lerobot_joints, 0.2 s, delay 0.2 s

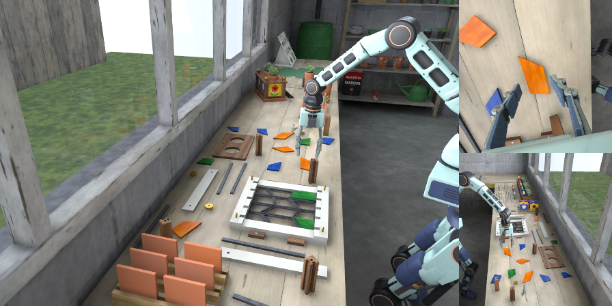R joints -8 42 -6 93 6 46 62, 568 34 67, 0 0 -100, -89 -45 0, 65. Torso joints 384. Base. Camera -4 1308 708, 55 -71 -43, -79 -62 1
{"j1.pos": -8.0, "j2.pos": 41.5, "j3.pos": -6.2, "j4.pos": 92.8, "j5.pos": 6.0, "j6.pos": 45.9, "j7.pos": 62.3, "grip.pos": 47, "t1.pos": 384.3, "forward.pos": 0.0, "left.pos": 0.0, "turn_left.pos": 0.0}

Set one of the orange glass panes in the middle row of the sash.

{"j1.pos": -8.0, "j2.pos": 42.4, "j3.pos": -6.1, "j4.pos": 93.3, "j5.pos": 6.0, "j6.pos": 44.3, "j7.pos": 62.1, "grip.pos": 47, "t1.pos": 384.3, "forward.pos": 0.0, "left.pos": 0.0, "turn_left.pos": 0.0}
